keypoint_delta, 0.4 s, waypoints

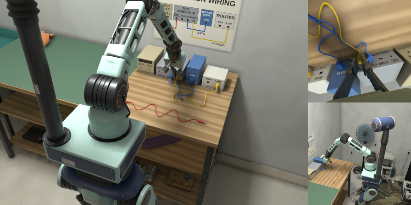R 147 861 1325, 17 90 39, -93 1 37, 14. Base. Camera 917, 1 62 78, 100 -2 0

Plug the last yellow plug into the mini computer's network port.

R505500511488500505512500495 B500500500
